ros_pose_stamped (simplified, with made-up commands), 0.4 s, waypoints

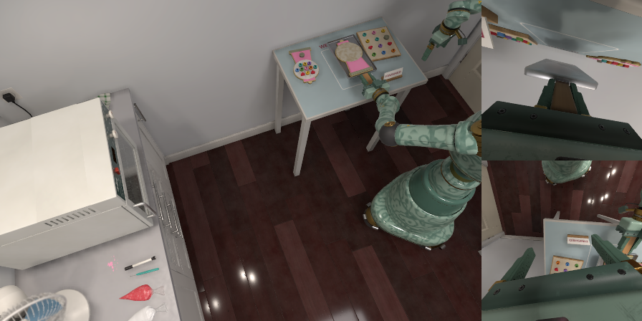R 454 -141 235, 0 0 -100, 0 100 0, 110. L 601 74 89, 94 -30 -15, 30 95 0, 28. Base. Camera 41 1092 1428, 38 -19 -91, -58 -81 -8
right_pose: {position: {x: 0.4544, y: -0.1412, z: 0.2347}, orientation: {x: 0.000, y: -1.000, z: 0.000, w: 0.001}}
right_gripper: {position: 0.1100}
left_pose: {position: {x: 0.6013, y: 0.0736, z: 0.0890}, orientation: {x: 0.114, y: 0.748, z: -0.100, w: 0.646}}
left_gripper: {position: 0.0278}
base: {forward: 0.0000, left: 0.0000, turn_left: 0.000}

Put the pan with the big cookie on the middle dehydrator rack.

right_pose: {position: {x: 0.4536, y: -0.1409, z: 0.2349}, orientation: {x: 0.000, y: -1.000, z: 0.000, w: 0.000}}
left_pose: {position: {x: 0.5038, y: 0.1774, z: 0.1275}, orientation: {x: 0.086, y: 0.743, z: -0.075, w: 0.660}}
left_gripper: {position: 0.0003}
